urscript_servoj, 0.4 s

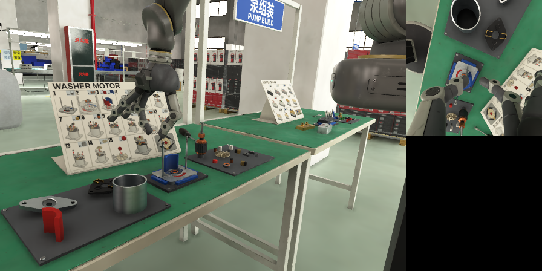R joints -24 40 -22 109 17 37 -27, 590 54 158, 6 0 -100, 100 3 6, 22, tips 0 -24 176, 30 125 157, 0 21 178, -30 125 157. Torso joints 878. Base. Camera 184 688 328, 37 -90 -24, -92 -39 5
servoj([-0.4200, 0.6929, -0.3896, 1.9090, 0.2984, 0.6513, -0.4679])
rq_move(219)
set_thumb([0.000, -0.024, 0.176])
set_index([0.030, 0.125, 0.157])
set_middle([0.000, 0.021, 0.178])
set_ring([-0.030, 0.125, 0.157])
set_torso([0.878])
set_base([0.000, 0.000, 0.0000])

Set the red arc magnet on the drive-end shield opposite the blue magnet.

servoj([-0.4813, 0.6842, -0.3225, 1.8516, 0.1922, 0.6955, -0.5659])
rq_move(218)
set_middle([0.000, 0.022, 0.178])
set_base([0.000, 0.000, 0.0004])
